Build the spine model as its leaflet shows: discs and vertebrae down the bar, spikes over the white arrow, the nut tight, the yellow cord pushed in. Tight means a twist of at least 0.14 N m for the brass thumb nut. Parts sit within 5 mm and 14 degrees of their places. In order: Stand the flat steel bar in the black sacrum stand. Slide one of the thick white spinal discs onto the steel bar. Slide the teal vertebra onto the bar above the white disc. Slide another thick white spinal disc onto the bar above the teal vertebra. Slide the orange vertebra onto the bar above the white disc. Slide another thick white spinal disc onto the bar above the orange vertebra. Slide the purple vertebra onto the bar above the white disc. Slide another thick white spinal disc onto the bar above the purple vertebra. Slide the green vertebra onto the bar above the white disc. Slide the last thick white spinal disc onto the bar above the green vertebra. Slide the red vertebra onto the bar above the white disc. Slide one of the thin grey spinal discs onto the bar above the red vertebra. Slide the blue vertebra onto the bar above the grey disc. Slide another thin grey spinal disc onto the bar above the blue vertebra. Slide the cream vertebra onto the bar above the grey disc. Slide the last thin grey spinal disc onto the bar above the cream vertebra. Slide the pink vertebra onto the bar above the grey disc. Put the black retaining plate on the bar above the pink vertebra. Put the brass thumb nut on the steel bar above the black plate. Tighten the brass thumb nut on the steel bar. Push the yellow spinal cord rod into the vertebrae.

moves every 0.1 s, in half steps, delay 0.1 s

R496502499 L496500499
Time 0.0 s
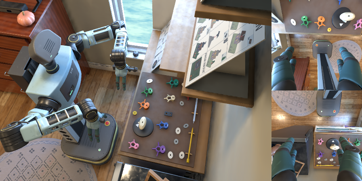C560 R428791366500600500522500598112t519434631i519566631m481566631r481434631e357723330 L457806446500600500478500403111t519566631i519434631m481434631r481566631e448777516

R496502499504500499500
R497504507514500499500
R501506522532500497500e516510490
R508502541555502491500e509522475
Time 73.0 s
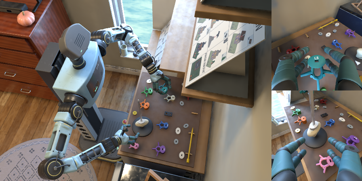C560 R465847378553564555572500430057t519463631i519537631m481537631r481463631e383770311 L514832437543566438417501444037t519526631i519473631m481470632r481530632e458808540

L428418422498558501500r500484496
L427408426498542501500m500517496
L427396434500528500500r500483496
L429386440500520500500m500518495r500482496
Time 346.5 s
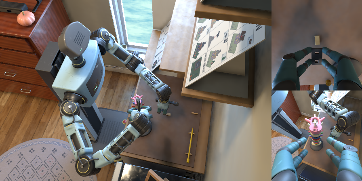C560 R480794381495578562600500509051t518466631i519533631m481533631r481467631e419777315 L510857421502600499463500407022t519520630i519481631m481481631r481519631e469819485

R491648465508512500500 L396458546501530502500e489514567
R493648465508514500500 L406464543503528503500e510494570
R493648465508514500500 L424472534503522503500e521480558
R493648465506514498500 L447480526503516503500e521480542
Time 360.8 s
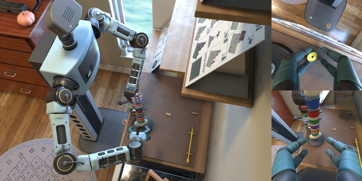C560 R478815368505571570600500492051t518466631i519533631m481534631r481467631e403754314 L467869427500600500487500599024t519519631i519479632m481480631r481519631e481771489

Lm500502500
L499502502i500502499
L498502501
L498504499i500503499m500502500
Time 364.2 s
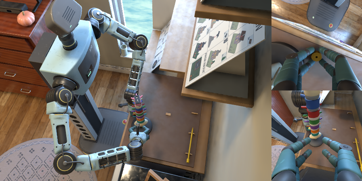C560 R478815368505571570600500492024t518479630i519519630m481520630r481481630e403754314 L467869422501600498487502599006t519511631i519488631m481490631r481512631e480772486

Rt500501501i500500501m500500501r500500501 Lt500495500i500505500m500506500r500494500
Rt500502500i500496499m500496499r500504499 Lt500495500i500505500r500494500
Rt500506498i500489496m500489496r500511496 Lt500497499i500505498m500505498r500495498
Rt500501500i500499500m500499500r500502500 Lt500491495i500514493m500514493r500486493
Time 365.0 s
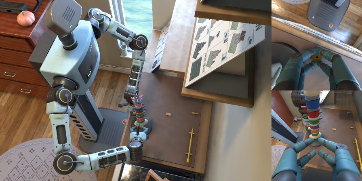C560 R478815368505571570600500492011t518485630i519512629m481512629r481489629e403754314 L467869422501600498487502599000t520502629i519496630m481498630r481504630e480772486

R488518511503514497500t500498501 L491486513t499493497m500513493
R478536520509526494500 L486472524t499492496i500515492m500514492r500485492
R471554530512540491500 L482456534t499491496i500516491m500515492r500484492
R464568536515550488500 L485434539500490500500t499492497i500514493m500513493r500486493e524466543
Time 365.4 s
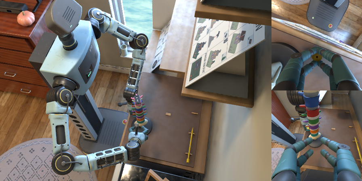C560 R476819370514568572598498482019t518482631i519518631m481518631r481482631e398753314 L465866425501600498487502599000t520502629i519496630m481498630r481504630e482770490

R459574540517556487500 L495406536500470500500t499491495i500516491m500515491r500484491e528456551
R457578542517558485500 L504382532500452500500t499490495i500517490m500516490r500483490
R457580542517560485500 L511364528500442500500i500517491m500516491r500483491
R455582543517560487500 L513356526501438502500t499488494i500521488m500519489r500479488
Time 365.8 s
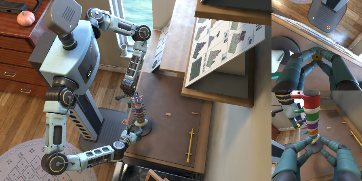C560 R471832378543558569587495451020t518482631i519518631m481518631r481482631e389756315 L465849431502600497468503595000t520502629i519496630m481498630r481504630e486762500

R455584543517560487500 L514352521501440502500e518444545
R452586539515562488500 L511352518502440501500i500522487m500519488
R451586535515564488500e346618693 L507354513502438501500m500520488
R454584531513562488500e365598729 L504356509502434501500t499494497i500515492m500512493r500486493
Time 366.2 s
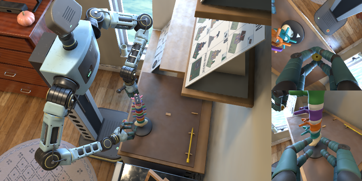C560 R465846385570546555564496423020t518482631i519518631m481518631r481482631e367776335 L467823434502600498436503577000t520501629i519495631m481498630r481505631e489753507

R462578530512556491500e408572735 L503354505501432502500t499489494i500523486m500520488r500478487
R483564531509544494500 L504354499501432502500
R512546532 L504358491501432502500
R531530525 L503372481503432503500
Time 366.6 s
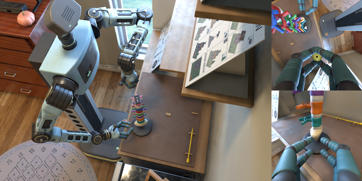C560 R460858390586538534537499407020t518482631i519518631m481518631r481482631e357787369 L468797434502600498410503544000t520501629i519495631m481499630r481505631e492744507

R533518516 L504388468503430503500e515450455
R523510509 L503408458502430501500e514438449
Re510506499 L504426451500432500500e511432448
L505444447500432500500e504444445
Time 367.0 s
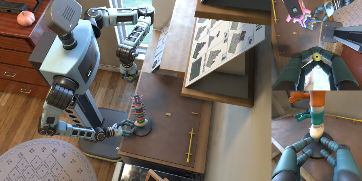C560 R466861392587537532535500406020t518482631i519518631m481518631r481482631e362789372 L469778429501600500400501503000t520501629i519495631m481499630r481505631e494734499

L505458441498432501500t498494497i500514492m500510494r500486492e503464441
Re499502496 L507472432498432501500t498489494i500523486m500519488r500477486e500476436
R500500500 L508486428498432501500e495480433
L509494425500434500500t499492496i500518490m500514492r500482491e493486432
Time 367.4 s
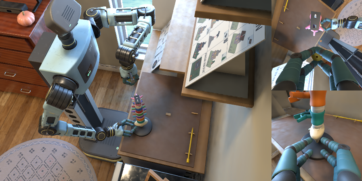C560 R466862393587538532535500406020t518482631i519518631m481518631r481482631e361790371 L471771418501600500408501462000t520501629i519494631m481499630r481505631e494728487

L508496426498438501500r500483491
L506498436498446501500t499489494i500523486m500519488r500477487
L504502453498458501500
L503500472498474499500
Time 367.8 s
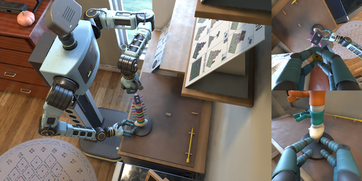C560 R466862393587538532535500406020t518482631i519518631m481518631r481482631e361790371 L472770405500600501428500431000t520501629i519495631m481499630r481505631e492727477

L501500487498488499500r500477486
Lt499493497i500517491m500513493r500483491
hold
hold
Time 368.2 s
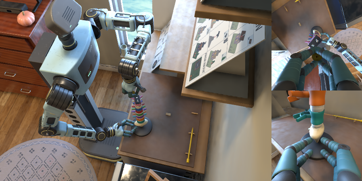C560 R466862393587538532535500406020t518482631i519518631m481518631r481482631e361790371 L473771402500600500434500425000t520501629i519494631m481499630r481506632e492727475

hold
hold
R498500501 Li500517491
hold
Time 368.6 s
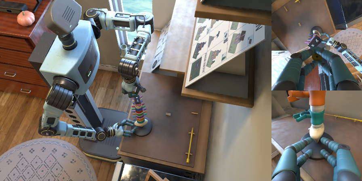C560 R466862393587538532535500406020t518482631i519518631m481518631r481482631e361790371 L473771402500600500434500425000t520501630i519495631m481499630r481506632e492727475

R498500501
hold
hold
R499502502
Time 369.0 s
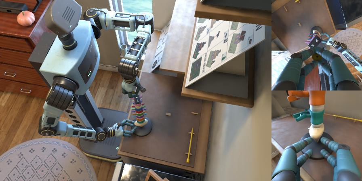C560 R466862392587538532535500406020t518482631i519518631m481518631r481482631e361790371 L473771402500600500434500425000t520501630i519495631m481499630r481506632e492727475

R499508502
R498512501
R498512501
R498512501
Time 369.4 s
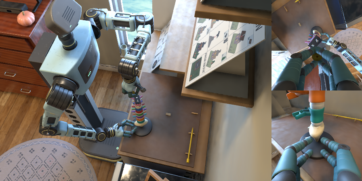C560 R466863392587537532535500406020t518482631i519518631m481518631r481482631e362790372 L473771402500600500434500425000t520501630i519495631m481499630r481506632e492727475

R499508502m500500501
hold
Rr500500501
Rm500499501
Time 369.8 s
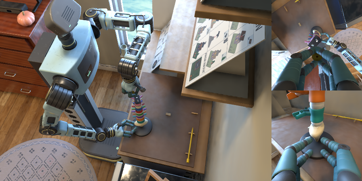C560 R466863392587537532535500406020t518482631i519518631m481518631r481482631e362790372 L473771402500600500434500425000t520501630i519495631m481499630r481506632e492727475

hold
hold
R499506502 L507504496
L514510490
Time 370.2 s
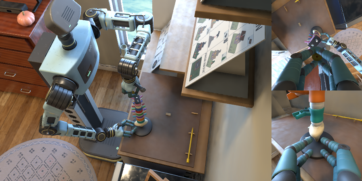C560 R465863392587537532535500406020t518482631i519518631m481518631r481482631e362790372 L473771402500600500434500425000t520501630i519495631m481499630r481506632e492727475

R499504502 L520516482
R499502502 L525520477
L524518479
R499502502 L517514485t499491495i500518490m500514492r500481490
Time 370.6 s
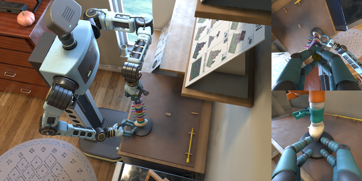C560 R466863392587538532535500406020t518482631i519518631m481518632r481482631e362790372 L477774398500600500434500425000t520501630i519495631m481499630r481506632e491728473

Lt499490494i500520488m500516490r500479488
L502502499t499492496i500517491m500513493r500482491
Rm500500499
hold
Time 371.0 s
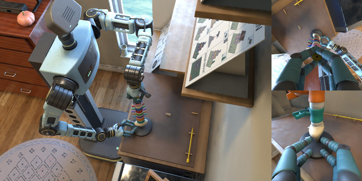C560 R465863392587538532535500406020t518482631i519518631m481518632r481482632e362790372 L478775397500600500434500425000t520501629i519494632m481499630r481506632e491729472

R499504502r500500499 Lr500482490
hold
hold
hold
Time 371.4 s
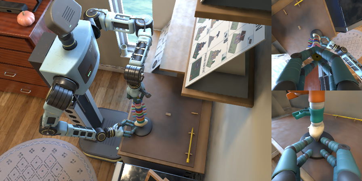C560 R466863392587537532535500406020t518482631i519518631m481518630r481482631e362790372 L478775397500600500434500425000t520501630i519494632m481499630r481506632e491729472

Rm500501501 L499500502
L499502502
L499504502
Rr500500501 L499506502
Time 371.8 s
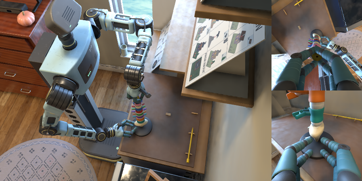C560 R466863392587537532535500406020t518482631i519518631m481517631r481482631e362790372 L478776397500600500434500425000t520501629i519494632m481499630r481506632e491729472

L499508502
L498508501
L498508501
L498508501
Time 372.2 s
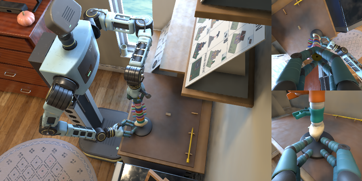C560 R465863392587537532535500406020t518482631i519518631m481518631r481482631e362790372 L478777397500600500434500425000t520501629i519494632m481499630r481506632e491730472

L499508502
L499506502
L499504502
hold
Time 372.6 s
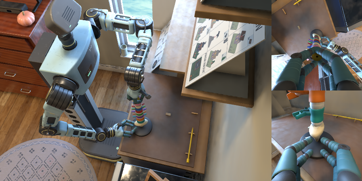C560 R465863392587537532535500406020t518482631i519518631m481518631r481482631e362790372 L478779397500600500434500425000t520500629i519494632m481499630r481506632e491730472

Rm500502501 L501502502
hold
hold
L499500502t498491495i500520489m500515491r500480489
Rm500502500 Li500521488m500516490r500479488
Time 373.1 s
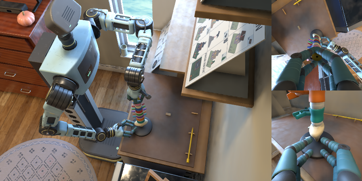C560 R465863392587537532535500406020t518482631i519518631m481518631r481482631e362790372 L478779397500600500434500425000t520501629i519494632m481499630r481506632e491731472

Rr500499500
Lm500516491
hold
hold
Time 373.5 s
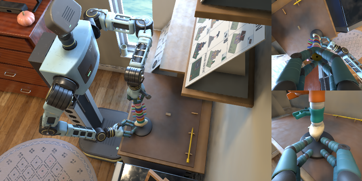C560 R465863392587537532535500406020t518482631i519518631m481518631r481482631e362790372 L478779397500600500434500425000t520501629i519493632m481500629r481506632e491731472

L498500501500546500500t499490494i500522487m500517490r500478487
L498500501500594500500t499488493i500526485m500520488r500475485
Rm500502501 L500500500500626500500t499488493i500526484m500520487r500474484
L501500502500634500500t499486492i500530481m500523484r500471481
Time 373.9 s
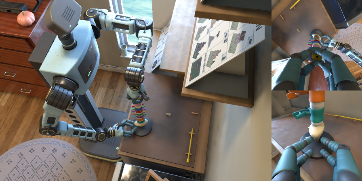C560 R466863392587537532535500406020t518482631i519518631m481518631r481482631e362790372 L478779397500600500412500452000t520500629i519493632m481500630r481507632e491731472

L501500502500636500500t499484490i500533477m500526481r500467478e500498500
L501500502500638500500t499482489i500536474m500528479r500465475
Rr500499501 L500500500500638500500
L498500501500636500500
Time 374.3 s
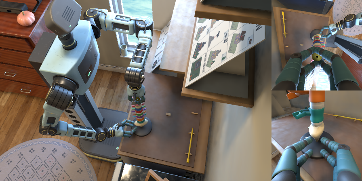C560 R465863392587537532535500406020t518482631i519518631m481518631r481482631e362790372 L478779397500600500406500533000t520500629i519492633m481501629r481508632e491731472

L498500501500636500500e502500499
L499500502500636500500
L501500502500636500500
L500500500500636500500m500526480e498496499
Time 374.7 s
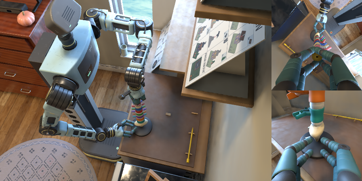C560 R465863392587537532535500406020t518482631i519518631m481518631r481482631e362790372 L478779397500600500462500593000t520500629i519492633m481502628r481508633e491731472

L498500501500636500500r500464474
L498500501500638500500
L498500501500638500500
Rr500498501 L498500501500638500500r500463473e500498500
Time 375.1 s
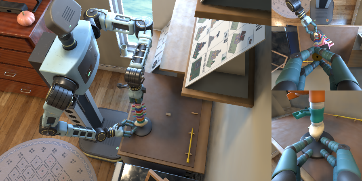C560 R465863392587537532535500406020t518482631i519518631m481518631r481482631e362790372 L478779397500600500544500590000t520500629i519492633m481502628r481509633e491731472

L499500502500636500500
L499500502500636500500m500525481
Rr500498500 L499500502500636500500
L499500502500636500500
